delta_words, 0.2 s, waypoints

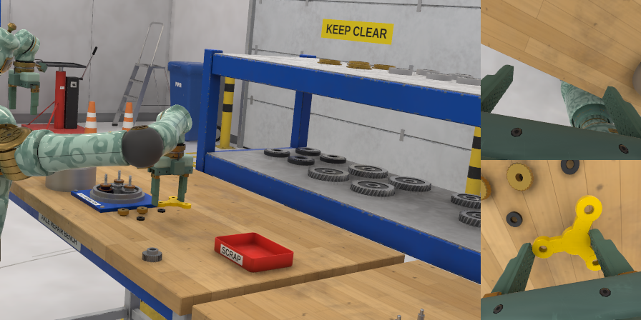R -151 479 1789, -1 100 0, 81 1 59, 68. L -682 339 2258, -1 100 0, 77 1 -64, 110. Base. Camera 537, 2 19 98, 100 -9 0

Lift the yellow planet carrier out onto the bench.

R right 9 down 27 near 9 tipaway 0 close 10 L right 0 B500500500
